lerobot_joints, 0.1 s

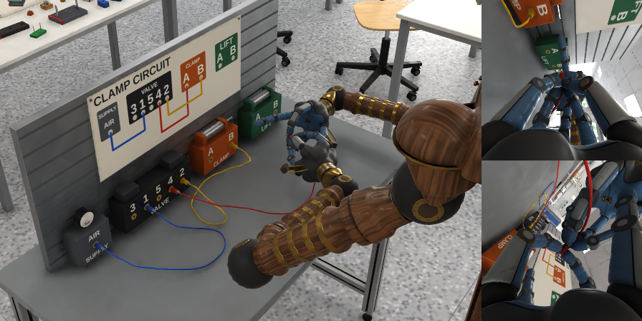R joints 59 42 -73 69 -50 86 85, 682 -199 134, -1 100 0, 0 0 100, 7, tips 0 -13 162, 128 0 171, -1 14 163, -116 0 177. L joints 26 49 -113 108 -43 -63 -51, 650 -197 135, 87 -49 -9, 35 48 80, 2, tips 0 10 178, 10 -1 179, 0 -12 179, -13 1 179. Torso joints 400. Base. Camera -217 1160 1286, 50 -62 -61, -78 -63 0
{"right_j1.pos": 59.2, "right_j2.pos": 41.9, "right_j3.pos": -72.9, "right_j4.pos": 69.3, "right_j5.pos": -49.8, "right_j6.pos": 86.1, "right_j7.pos": 85.4, "right_grip.pos": 4, "right_thumb_x.pos": 0.0, "right_thumb_y.pos": -13.1, "right_thumb_z.pos": 162.4, "right_index_x.pos": 128.4, "right_index_y.pos": 0.5, "right_index_z.pos": 171.5, "right_middle_x.pos": -0.8, "right_middle_y.pos": 13.7, "right_middle_z.pos": 162.5, "right_ring_x.pos": -115.6, "right_ring_y.pos": 0.5, "right_ring_z.pos": 177.1, "left_j1.pos": 26.2, "left_j2.pos": 49.2, "left_j3.pos": -113.1, "left_j4.pos": 108.4, "left_j5.pos": -42.6, "left_j6.pos": -63.3, "left_j7.pos": -51.0, "left_grip.pos": 1, "left_thumb_x.pos": 0.0, "left_thumb_y.pos": 9.6, "left_thumb_z.pos": 178.4, "left_index_x.pos": 10.0, "left_index_y.pos": -0.7, "left_index_z.pos": 179.4, "left_middle_x.pos": 0.3, "left_middle_y.pos": -11.8, "left_middle_z.pos": 179.1, "left_ring_x.pos": -13.5, "left_ring_y.pos": 1.2, "left_ring_z.pos": 178.7, "t1.pos": 399.6, "forward.pos": 0.0, "left.pos": 0.0, "turn_left.pos": 0.0}

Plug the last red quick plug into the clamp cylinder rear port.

{"right_j1.pos": 59.3, "right_j2.pos": 41.9, "right_j3.pos": -73.0, "right_j4.pos": 69.4, "right_j5.pos": -49.8, "right_j6.pos": 86.0, "right_j7.pos": 85.5, "right_grip.pos": 0, "right_thumb_x.pos": 0.0, "right_thumb_y.pos": -10.2, "right_thumb_z.pos": 160.4, "right_index_x.pos": 128.4, "right_index_y.pos": 0.4, "right_index_z.pos": 171.5, "right_middle_x.pos": 0.2, "right_middle_y.pos": 8.7, "right_middle_z.pos": 158.5, "right_ring_x.pos": -115.3, "right_ring_y.pos": 0.5, "right_ring_z.pos": 177.2, "left_j1.pos": 26.2, "left_j2.pos": 49.2, "left_j3.pos": -113.0, "left_j4.pos": 108.3, "left_j5.pos": -42.6, "left_j6.pos": -63.3, "left_j7.pos": -51.0, "left_grip.pos": 0, "left_thumb_x.pos": 0.0, "left_thumb_y.pos": 0.6, "left_thumb_z.pos": 173.4, "left_index_x.pos": -5.1, "left_index_y.pos": 0.3, "left_index_z.pos": 170.4, "left_middle_x.pos": 0.3, "left_middle_y.pos": 4.1, "left_middle_z.pos": 170.1, "left_ring_x.pos": 1.5, "left_ring_y.pos": 0.2, "left_ring_z.pos": 170.7, "t1.pos": 399.6, "forward.pos": 0.0, "left.pos": 0.0, "turn_left.pos": 0.0}
